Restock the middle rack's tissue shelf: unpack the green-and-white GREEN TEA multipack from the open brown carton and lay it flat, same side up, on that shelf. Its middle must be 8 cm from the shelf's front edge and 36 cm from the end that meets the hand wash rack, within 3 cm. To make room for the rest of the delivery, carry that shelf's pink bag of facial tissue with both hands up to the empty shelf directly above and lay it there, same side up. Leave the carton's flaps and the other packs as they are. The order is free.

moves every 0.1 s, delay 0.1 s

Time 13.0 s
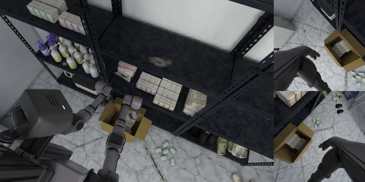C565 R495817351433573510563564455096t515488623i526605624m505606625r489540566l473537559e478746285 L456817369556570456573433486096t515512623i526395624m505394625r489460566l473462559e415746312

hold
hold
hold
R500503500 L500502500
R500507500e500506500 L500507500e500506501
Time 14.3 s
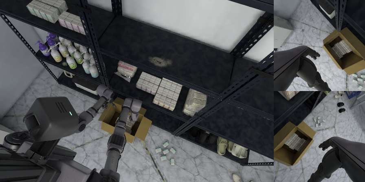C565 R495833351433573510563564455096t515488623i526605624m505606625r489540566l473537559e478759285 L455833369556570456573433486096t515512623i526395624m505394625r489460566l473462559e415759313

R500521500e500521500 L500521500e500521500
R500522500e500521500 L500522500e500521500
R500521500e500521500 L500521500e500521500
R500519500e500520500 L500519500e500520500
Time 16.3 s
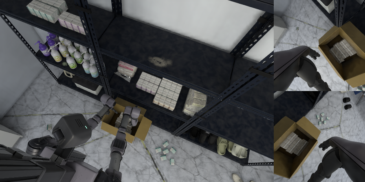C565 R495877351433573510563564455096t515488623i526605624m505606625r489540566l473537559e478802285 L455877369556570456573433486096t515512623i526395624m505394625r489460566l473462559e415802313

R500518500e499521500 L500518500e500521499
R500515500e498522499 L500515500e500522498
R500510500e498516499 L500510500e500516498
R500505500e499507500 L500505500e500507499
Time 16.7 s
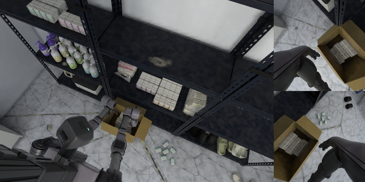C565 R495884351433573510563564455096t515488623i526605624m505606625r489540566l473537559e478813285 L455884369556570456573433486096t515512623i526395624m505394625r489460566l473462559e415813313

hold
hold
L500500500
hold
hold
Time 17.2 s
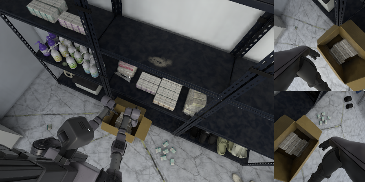C565 R495885351433573510563564455096t515488623i526605624m505606625r489540566l473537559e478813285 L455884369556570456573433486096t515512623i526395624m505394625r489460566l473462559e415813313

R500501500 L500502500
R500504500e500503500 L500504500e500503500
R500507500e500507500 L500507500e500507500
R500510500e500511500 L500510500e500511500
R500513500e500514500 L500513499e500514500
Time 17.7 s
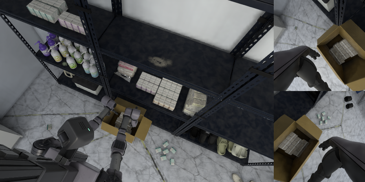C565 R495887351433573510563564455096t515488623i526605624m505606625r489540566l473537559e478816285 L455887369556570456573433486096t515512623i526395624m505394625r489460566l473462559e415816313

R500517500e500517500 L500516500e500517500
R500520500e500520500 L500520500e500519500
R500523500e500521501 L500523500e500521501
R500525500e501520501 L500526500e500520502
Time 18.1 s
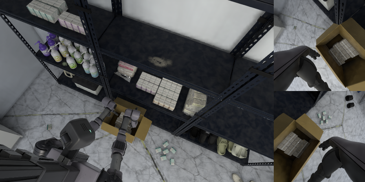C565 R495893351433573510563564455096t515488623i526605624m505606625r489540566l473537559e478821285 L455893369556570456573433486096t515512623i526395624m505394625r489460566l473462559e415821313

R500525500e501520501 L500526500e500519502
R500522500e500520501 L500522500e500520501
R500519500e500520500 L500519500e500520500
R500520500e500520500 L500520500e500520500
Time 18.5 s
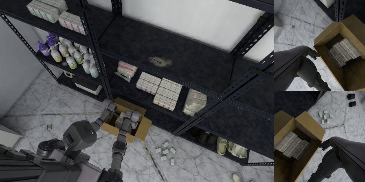C565 R495903351433573510563564455096t515488623i526605624m505606625r489540566l473537559e478830285 L455903369556570456573433486096t515512623i526395624m505394625r489460566l473462559e415830313

R500520500e500520500 L500520500e500520500
R500522500e500521500 L500521500e500521500
R500520500e500521500 L500520500e500521500
R500520500e500520500 L500521500e500520500
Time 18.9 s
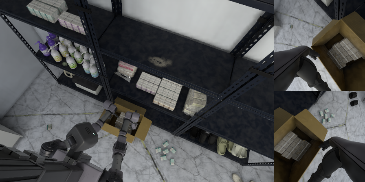C565 R495912351433573510563564455096t515488623i526605624m505606625r489540566l473537559e478839285 L455912369556570456573433486096t515512623i526395624m505394625r489460566l473462559e415839313

R500520500e500521500 L500521500e500521500
R500520500e500521500 L500519500e500521500
R500522500e500521500 L500521500e500521500
R499522500e500521500 L500521500e500520501
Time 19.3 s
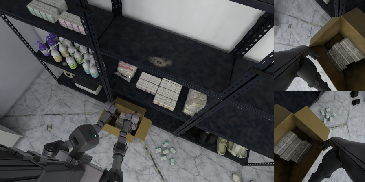C565 R495921351433573510563564455096t515488623i526605624m505606625r489540566l473537559e478847285 L455920369556570456573433486096t515512623i526395624m505394625r489460566l473462559e415847313

R500520500e500520500 L500521500e500520501
R500518500e499520500 L500518500e500520500
R500519500e500520500 L500519500e500521500
R500520500e500520500 L500519500e500520500
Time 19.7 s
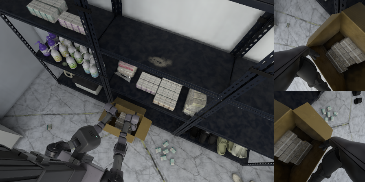C565 R495929351433573510563564455096t515488623i526605624m505606625r489540566l473537559e478856285 L455929369556570456573433486096t515512623i526395624m505394625r489460566l473462559e415856313

R500520500e500520500 L500521500e500520500
R500520500e500521500 L500521500e500521500
R500520500e500521500 L500520500e500521500
R500520500e500520500 L500519500e500521500
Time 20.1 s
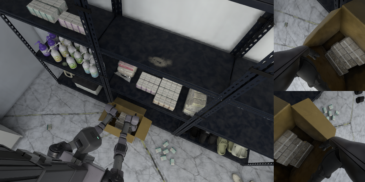C565 R495939351433573510563564455096t515488623i526605624m505606625r489540566l473537559e478867285 L455939369556570456573433486096t515512623i526395624m505394625r489460566l473462559e415867313

R500521500e500521500 L500520500e500521500
R500521500e500521500 L500522500e500521500
R500521500e500521500 L500522499e500521500
R500520500e500521500 L500520500e500521500
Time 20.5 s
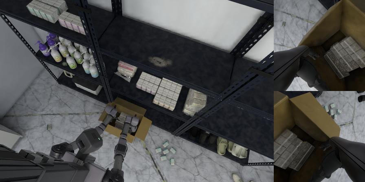C565 R495948351433573510563564455096t515488623i526605624m505606625r489540566l473537559e478875285 L455948369556570456573433486096t515512623i526395624m505394625r489460566l473462559e415875313

R500521500e500521500 L500520500e500520500
R500522500e500520500 L500522500e500520501
R500521500e500521500 L500521500e500521500
R500520500e500521500 L500520500e500521500
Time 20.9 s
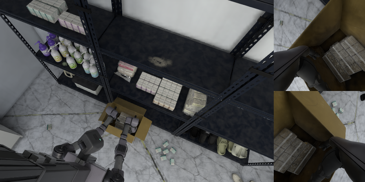C565 R495957351433573510563564455096t515488623i526605624m505606625r489540566l473537559e478884285 L455956369556570456573433486096t515512623i526395624m505394625r489460566l473462559e415884313

R500520500e500521500 L500520500e500521500
R500521500e500521500 L500521500e500521500
R500520500e500521500 L500520500e500521500
R500521500e500521500 L500521500e500521500
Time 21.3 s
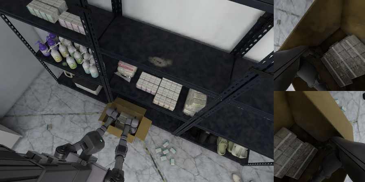C565 R495964351433573510563564455096t515488623i526605624m505606625r489540566l473537559e478891285 L455964369556570456573433486096t515512623i526395624m505394625r489460566l473462559e415891313

R500522500e500521500 L500522500e500521500
R500521500e500521500 L500521500e500521500
R500520500e500521500 L500521500e500521500
R500521500e500521500 L500521500e500521500
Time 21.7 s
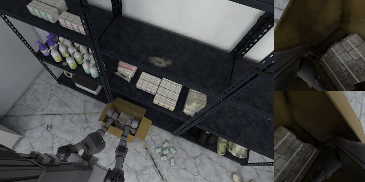C565 R495973351433573510563564455096t515488623i526605624m505606625r489540566l473537559e478899285 L455973369556570456573433486096t515512623i526395624m505394625r489460566l473462559e415899313

R500519500e499521500 L500519500e500521500
R500516500e499521499 L500516500e500521499
R500513500e498520499 L500513500e500520498
R500510500e499514500 L500510500e500514499
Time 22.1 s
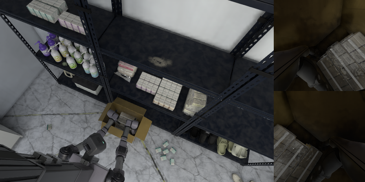C565 R495981351433573510563564455096t515488623i526605624m505606625r489540566l473537559e478908285 L455981369556570456573433486096t515512623i526395624m505394625r489460566l473462559e415908313

R500506500e500506500 L500506500e500507500
hold
hold
hold
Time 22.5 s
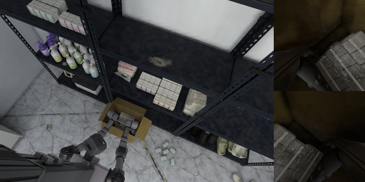C565 R495984351433573510563564455096t515488623i526605624m505606625r489540566l473537559e478912285 L455983369556570456573433486096t515512623i526395624m505394625r489460566l473462559e415912313

R500506498 L500506498
R499512496 L500511496
R499518494 L499518494
R499521494 L499521494
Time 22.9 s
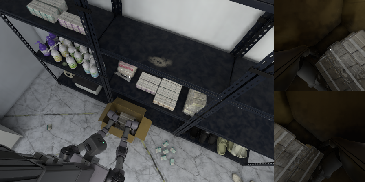C565 R495986350433573510563564455096t515488623i526605624m505606625r489540566l473537559e478912284 L456986368556570456573433486096t515512623i526395624m505394625r489460566l473462559e415912313

R500522496 L500522496
R499519499500500499500 L501519498
R497513502 L504513498
R494507504 L508506497
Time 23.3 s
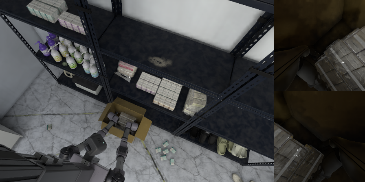C565 R495995348433573510563564455096t515488623i526605624m505606625r489540566l473537559e480911286 L455994366556570456573433486096t515512623i526395624m505394625r489460566l473462559e415911315

R492503503 L510503495
R492501503 L511501494
R493500503 L508500496
R495500503 L506500498
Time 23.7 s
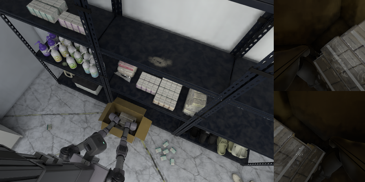C565 R492997350433574510563563455096t515488623i526606624m505606625r489540566l473537559e479910287 L459996364556570456573433486096t515512623i526394624m505393625r489460566l473462559e418909315

R496500502
hold
Rm500497501 L501501498i500502501m500503501
Ri500498501m500496501
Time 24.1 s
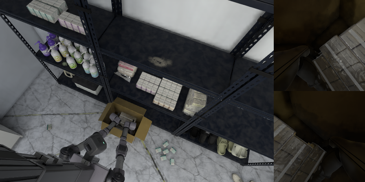C565 R491996351433574510563563455096t515488623i526607624m505609625r489540566l473537559e478909288 L460996364556571456573433486096t515512623i526393624m505391625r489460566l473462559e418908316

Li500503501m500504501
R499499501i500497501m500495501 L502499499m500504501
R499496501501500502500 L501496499499500498500i500503501m500504501
R499493501m500495501 L501493500m500504501
